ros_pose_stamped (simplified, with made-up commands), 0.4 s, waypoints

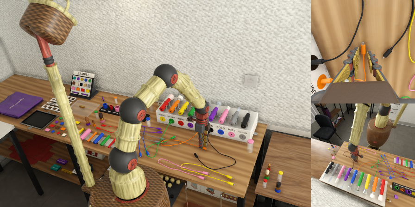R 589 -151 37, -1 1 -100, -100 8 1, 22. Base. Camera -702 -671 1319, 70 44 -57, 46 -88 -11
pose: {position: {x: 0.5891, y: -0.1509, z: 0.0369}, orientation: {x: 0.678, y: -0.735, z: -0.006, w: 0.002}}
gripper: {position: 0.0222}
base: {forward: 0.0000, left: 0.0000, turn_left: 0.000}

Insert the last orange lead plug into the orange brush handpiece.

pose: {position: {x: 0.5889, y: -0.1504, z: 0.0221}, orientation: {x: 0.678, y: -0.735, z: -0.004, w: 0.001}}
